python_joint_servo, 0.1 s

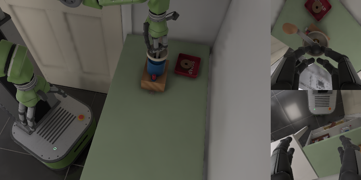R joints -17 -43 82 80 105 165 32, 373 -108 236, 0 0 -100, 0 100 0, 126, tips 18 -74 147, 18 74 147, -18 74 147, -18 -74 147. L joints 16 1 75 31 130 135 -99, 541 328 230, 0 0 -100, 85 -53 0, 22, tips 19 19 147, 18 -19 147, -18 -10 144, -18 10 144. Torso joints 769. Base. Camera 824 -255 918, -29 45 -84, 85 53 0
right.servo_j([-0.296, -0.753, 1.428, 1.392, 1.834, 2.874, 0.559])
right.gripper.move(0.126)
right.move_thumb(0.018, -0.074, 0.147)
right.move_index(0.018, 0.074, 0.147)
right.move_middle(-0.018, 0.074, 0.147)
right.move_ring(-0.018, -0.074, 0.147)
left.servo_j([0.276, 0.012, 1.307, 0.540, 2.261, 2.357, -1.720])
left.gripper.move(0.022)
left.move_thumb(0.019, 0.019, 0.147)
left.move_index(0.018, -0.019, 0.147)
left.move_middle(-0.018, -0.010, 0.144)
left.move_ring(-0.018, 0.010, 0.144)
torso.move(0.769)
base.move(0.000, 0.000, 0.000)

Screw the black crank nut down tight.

right.servo_j([-0.296, -0.751, 1.427, 1.391, 1.834, 2.873, 0.559])
left.servo_j([0.280, 0.007, 1.324, 0.522, 2.267, 2.349, -1.817])
left.gripper.move(0.007)
left.move_thumb(0.018, 0.011, 0.145)
left.move_index(0.018, -0.009, 0.144)
left.move_ring(-0.018, 0.009, 0.144)
